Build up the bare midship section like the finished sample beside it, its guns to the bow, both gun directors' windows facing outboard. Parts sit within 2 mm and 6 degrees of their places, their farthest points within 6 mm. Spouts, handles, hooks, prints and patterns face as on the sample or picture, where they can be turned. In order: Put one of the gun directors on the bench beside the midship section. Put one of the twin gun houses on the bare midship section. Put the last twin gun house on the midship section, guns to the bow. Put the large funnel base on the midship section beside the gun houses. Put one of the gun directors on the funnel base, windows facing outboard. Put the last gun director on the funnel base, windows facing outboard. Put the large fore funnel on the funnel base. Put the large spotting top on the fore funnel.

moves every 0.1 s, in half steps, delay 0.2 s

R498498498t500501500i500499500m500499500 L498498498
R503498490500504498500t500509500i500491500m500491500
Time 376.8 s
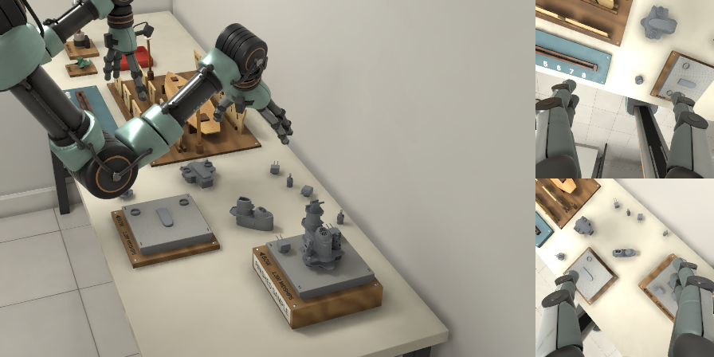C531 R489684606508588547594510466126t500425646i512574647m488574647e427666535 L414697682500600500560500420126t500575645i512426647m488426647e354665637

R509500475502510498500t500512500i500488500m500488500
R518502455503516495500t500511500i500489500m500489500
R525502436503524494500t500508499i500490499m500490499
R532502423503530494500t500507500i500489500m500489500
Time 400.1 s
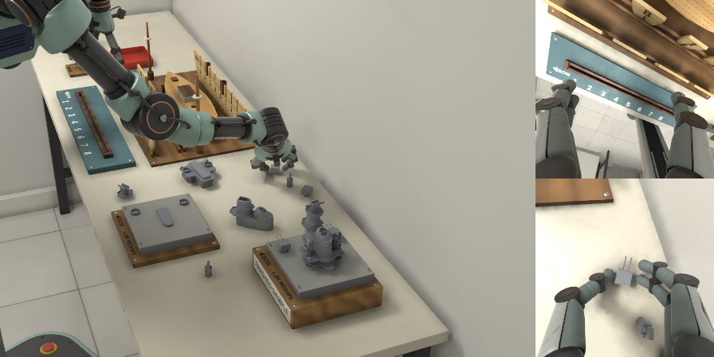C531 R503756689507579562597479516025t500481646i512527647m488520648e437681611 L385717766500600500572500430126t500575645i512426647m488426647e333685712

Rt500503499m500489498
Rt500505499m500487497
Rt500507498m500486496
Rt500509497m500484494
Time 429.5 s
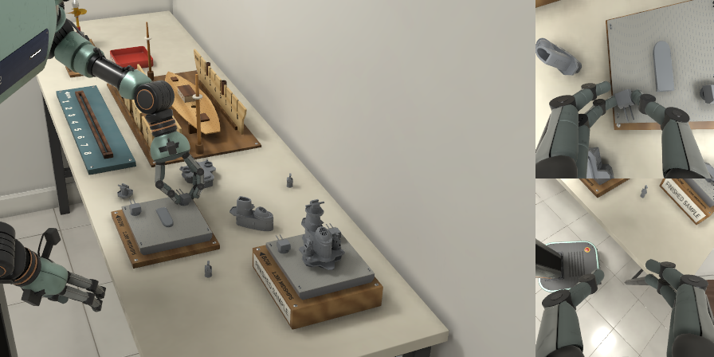C531 R414727522538579547591477465057t500462645i512537647m488537647e314668484 L449747639528588462405520476022t500517646i512473646m488484648e367670697

Lt500489496m500516493
Lt500489495m500516494
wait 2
L500498500
L500496500
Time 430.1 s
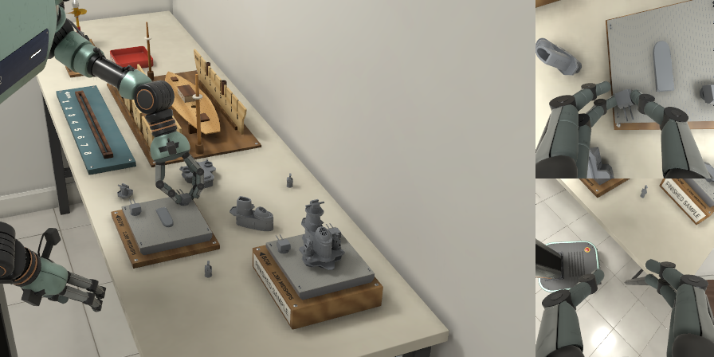C531 R414727522538579547591477465057t500462645i512537647m488537647e314668484 L449747639528588462405520476021t500516646i512473646m488484648e367670697

L500494500
L500492500
L500490498
L498488498
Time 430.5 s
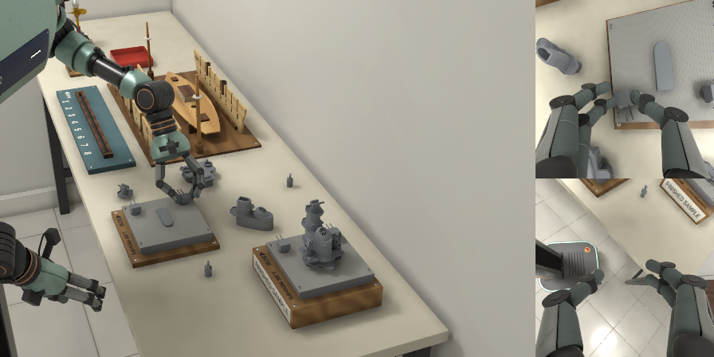C531 R414727522538579547591477465057t500462645i512537647m488537647e314668484 L449746639528588462405520476021t500516646i512473646m488484648e367670698

L498490500
L498494500
L500494500500506500500
L500496502500512500500
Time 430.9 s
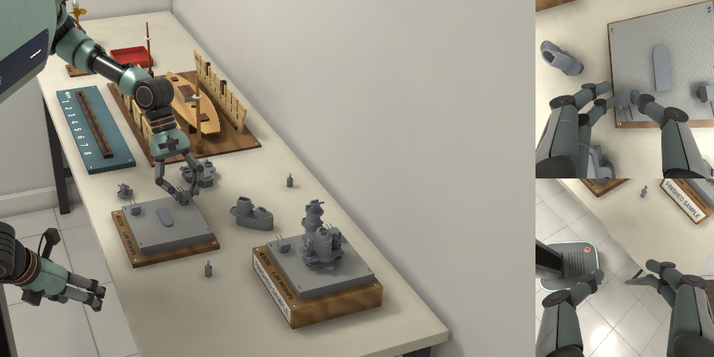C531 R414727522538579547591477465057t500462645i512537647m488537647e314668484 L449744639528588462405520476021t500516646i512473646m488484648e368669699

L500496502500520500500
L500494500500526500500
L500494500500524500500
L500496500500516500500
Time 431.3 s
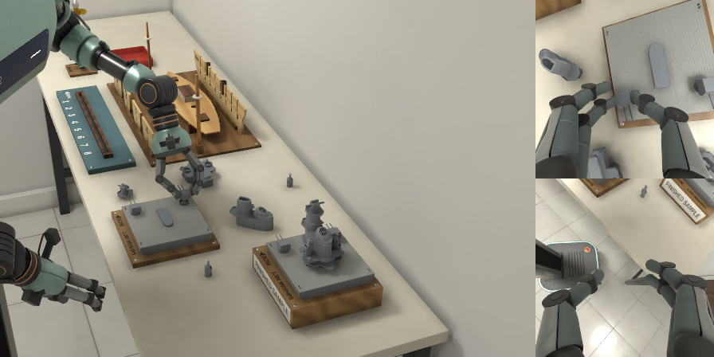C531 R414727522538579547591477465057t500462645i512537647m488537647e314668484 L449743639522588459402520490021t500516646i512473646m488484648e371667702

L498498500500510500500
L498502500
hold
hold
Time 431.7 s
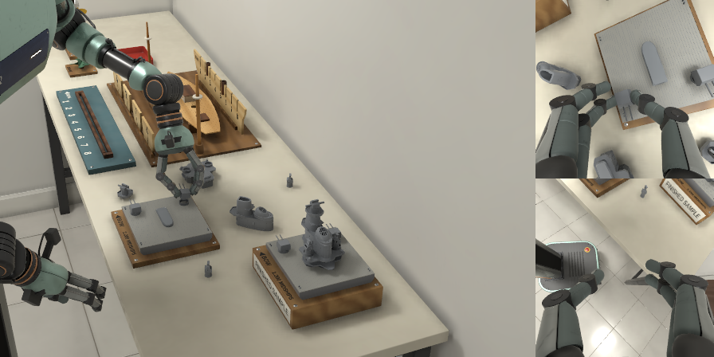C531 R414727522538579547591477465057t500462645i512537647m488537647e314668484 L449743639519588457402520498021t500516646i512473646m488484648e373667702

hold
L498500500499498496500
L494504501501496492500
L492508501501498492500
L496508501
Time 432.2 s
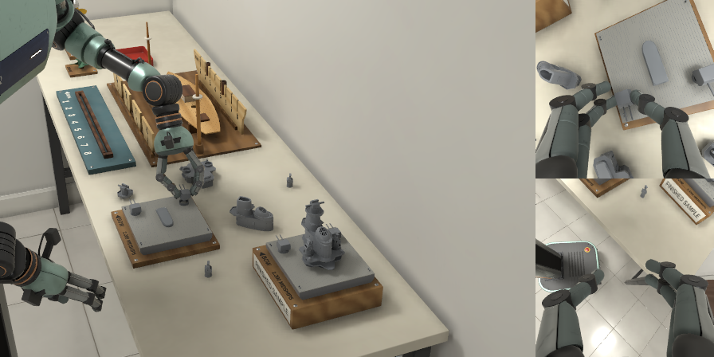C531 R414727522538579547591477465057t500462645i512537647m488537647e314668484 L449744639522588457403523497021t500516646i512473646m488484648e371667702

L498508500
L500506500
L500506500
L500506500
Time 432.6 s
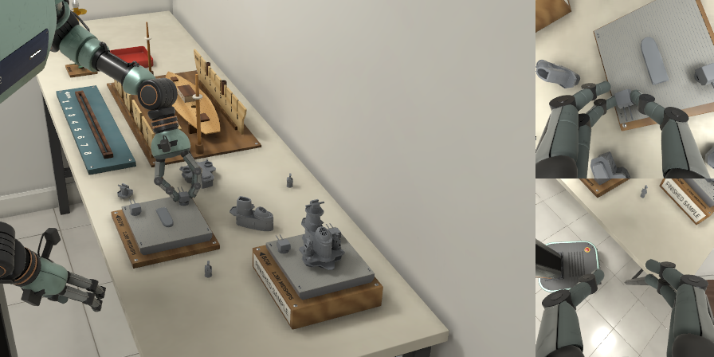C531 R414727522538579547591477465057t500462645i512537647m488537647e314668484 L448746639523587457403525497021t500516646i512473646m488484648e370668701

L498504500502498500500
L498506500
L498508500500500500500
hold
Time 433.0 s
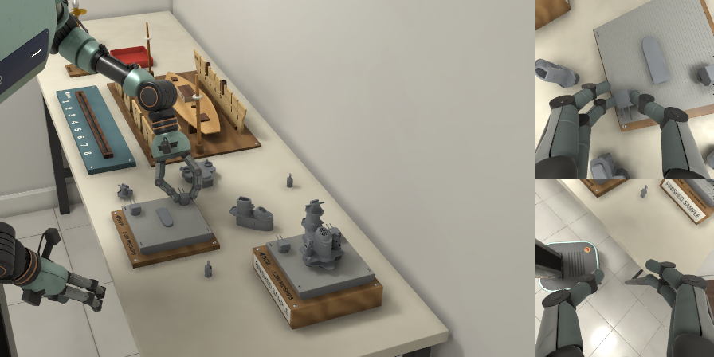C531 R414727522538579547591477465057t500462645i512537647m488537647e314668484 L449747639524587458403525496020t500515645i512473646m488483649e369669700

L500498502
hold
hold
hold
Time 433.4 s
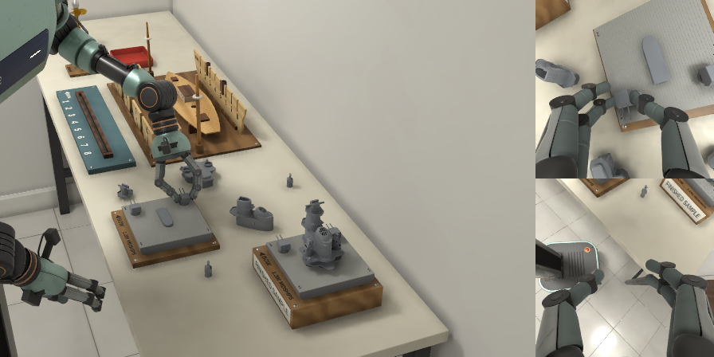C531 R414727521538579547591477465057t500462645i512537647m488537647e314668484 L449747639524587458403525497020t500515645i512473646m488483649e369669700

L498500500
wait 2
L498502500
hold
L498504500
L498506500
hold
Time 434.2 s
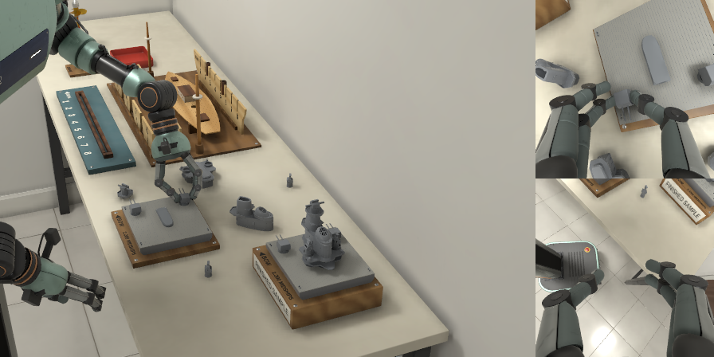C531 R414727522538579547591477465057t500462645i512537647m488537647e314668484 L449747639524587458403525496020t500515645i512473646m488483649e369669699

L498506502
L498508502
hold
L500498500500500500500
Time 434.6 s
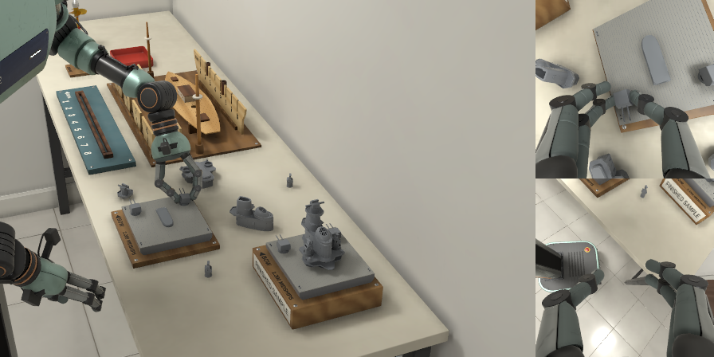C531 R414727521538579547591477465057t500462645i512537647m488537647e314668484 L449747639524587458403525497020t500515645i512473646m488482649e369669699

hold
L500500500
hold
hold
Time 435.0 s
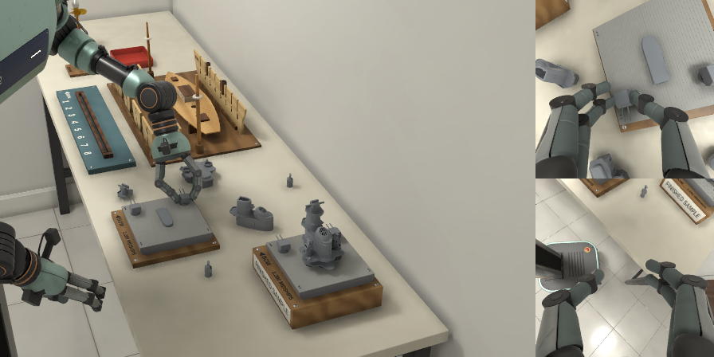C531 R414727522538579547591477465057t500462645i512537647m488537647e314668484 L449747639524587458403525496020t500515645i512473646m488483649e369669699

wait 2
L496500503497500492500
L494502503494500485500
L494502503493500481500
L494502503493500481500
L494504503496500486500
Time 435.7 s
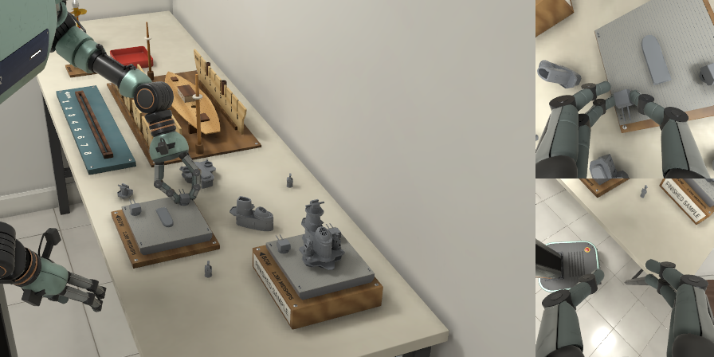C531 R414727521538579547591477465057t500462645i512537647m488537647e314668484 L448747639530584455405532496020t500515645i512473646m488483649e366666701

L498504500
L498506500
L498506500
L498506500
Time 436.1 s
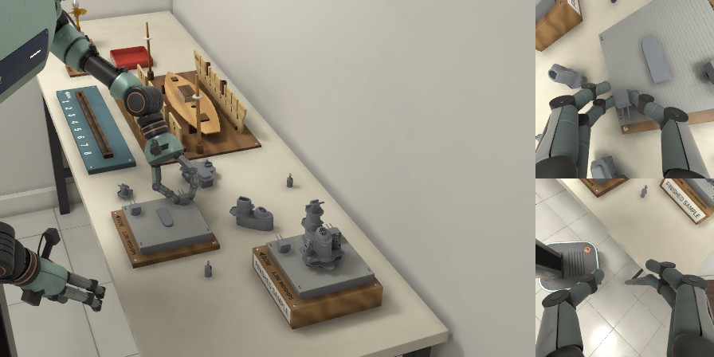C531 R414727521538579547591477465057t500462645i512537647m488537647e314668484 L448747639537580453408540495020t500515645i512473646m488483649e364666701

L500500500
hold
L500500500
hold
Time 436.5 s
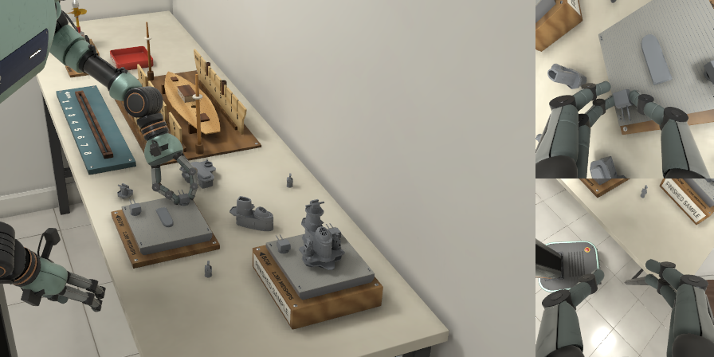C531 R414727521538579547591477465057t500462645i512537647m488537647e314668484 L448747639537580453408540495020t500514645i512473646m488482649e364666701

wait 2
Lt500508500m500492500
Lt500513500m500489500
Lt500512499
Lt500514499
Lt500510501m500501500
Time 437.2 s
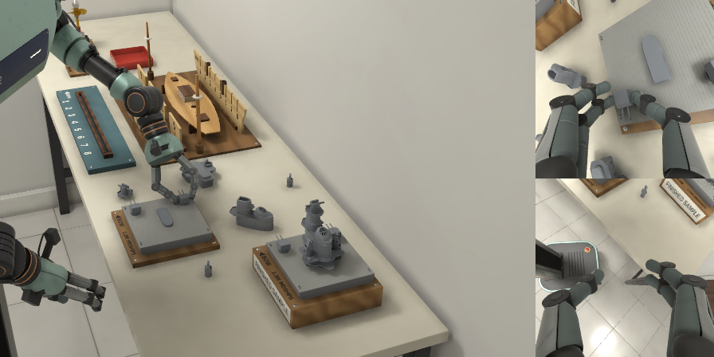C531 R414727522538579547591477465057t500462645i512537647m488537647e314668484 L448747639537580453408539495028t500519644i512473646m488476649e364665701

Lt500506503m500504500
Lt500502504m500505500
hold
hold
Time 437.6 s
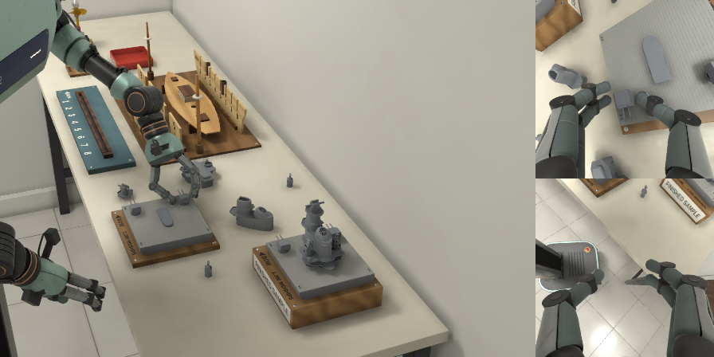C531 R414727521538579547591477465057t500462645i512537647m488537647e314668484 L448747639537580453408539495033t500524643i512473646m488475649e364665701

hold
L502504500
hold
L502500500t500506501m500496498
L502484500t500517501i500492500m500488498
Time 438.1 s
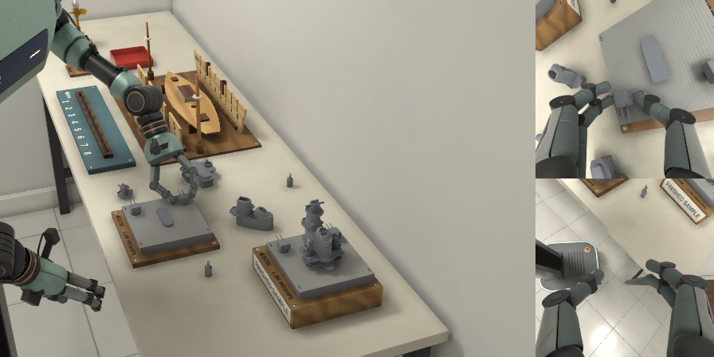C531 R414727522538579547591477465057t500462645i512537647m488537647e314668484 L447747639537580453408539495030t500522645i512473646m488477649e364665701

L502464500t500529500i500484500m500480498
L500450502502502498500t500529499i500476500m500474499
L501450504504506497500t500525499i500474500m500473499
L501466508510514497500t500514500
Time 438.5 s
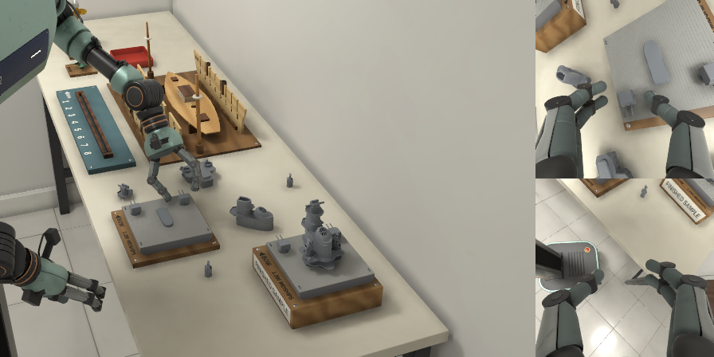C531 R414727522538579547591477465057t500462645i512537647m488537647e314668484 L448741639537581454408539496069t500546646i512460647m488460647e368658708

L502486512517520494500
L502494516521524491500
L502496516523528491500
L502498516523530491500
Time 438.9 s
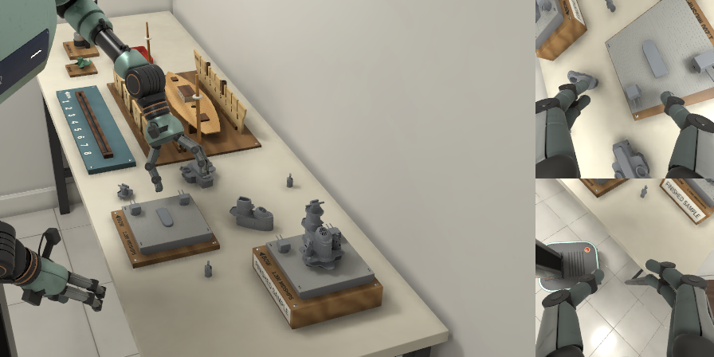C531 R414727522538579547591477465057t500462645i512537647m488537647e314668484 L448736642534584458411543513101t500560645i512442647m488442646e376650714

L502498516521528491500
L502498518521528493500
L503498520523530495500
L502498518523530495500
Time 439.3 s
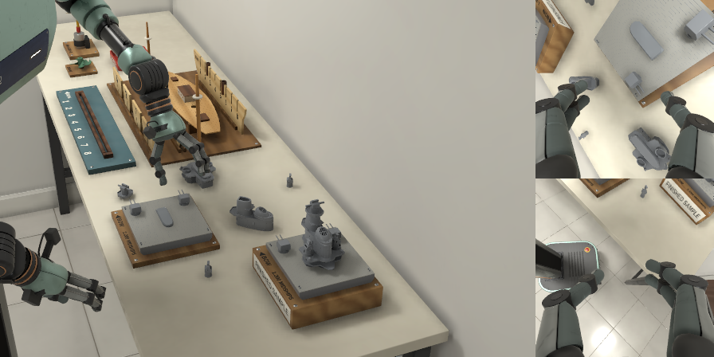C531 R414727522538579547591477465057t500462645i512537647m488537647e314668484 L449736645532588464418544536102t500560646i512442647m488441646e379648715

L502496516522528495500
L502496516522530497500
L502498518522532497500
L502498518520530497500
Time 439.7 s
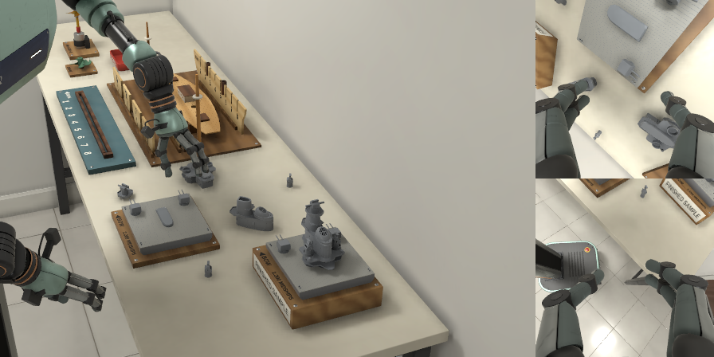C531 R414727522538579547591477465057t500462645i512537647m488537647e314668484 L449736650527593474432538563102t500560646i512441647m488441646e383647716

L503498520520530499500
L502498518520530499500
L502498518520532499500
L502496518518532501500
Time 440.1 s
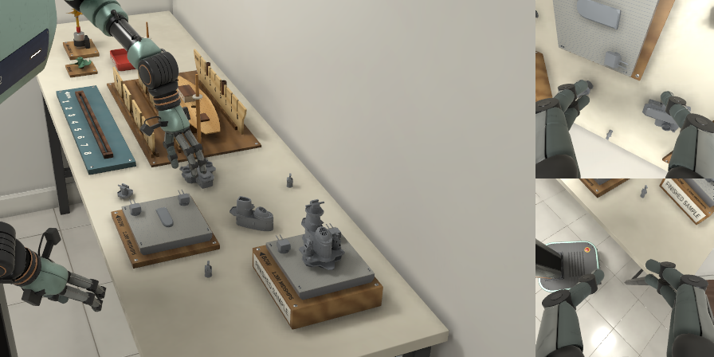C531 R414727522538579547591477465057t500462645i512537647m488537647e314668484 L450736654523596482450527582102t500560646i512441647m488441646e384648715

L502496518519532503500
L502498518519532503500
L502498518519532503500
L501498520519532503500
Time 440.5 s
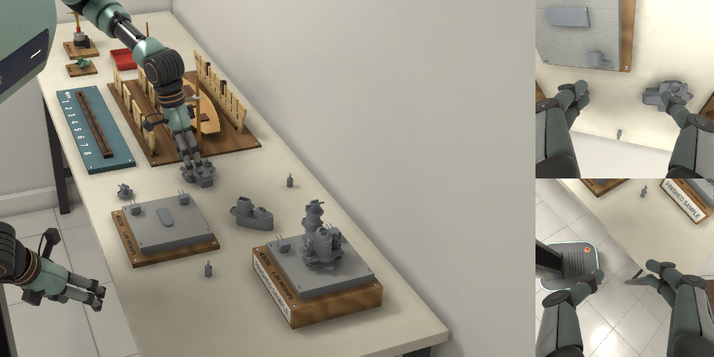C531 R414727522538579547591477465057t500462645i512537647m488537647e314668484 L451735658518598491471514595102t500560646i512441647m488441646e385651714

L503498520517532506500
L503498520517532508500
L502498518515532508500
L502498518515532508500
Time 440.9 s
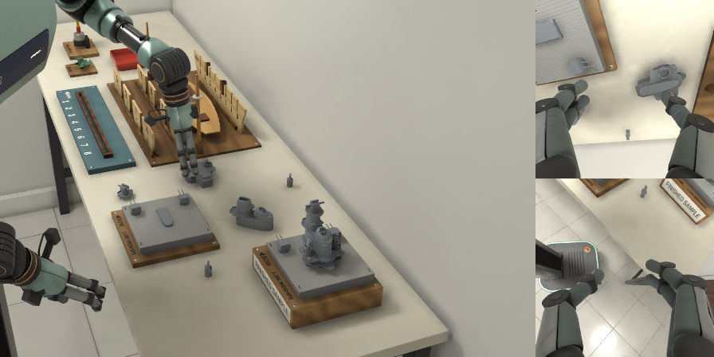C531 R414727522538579547591477465057t500462645i512537647m488537647e314668484 L451735663513599500496501600102t500560646i512441647m488441646e385656712

L503498520515532508500
L503498520514532510500
L503498520514532512500
L503498520514532512500
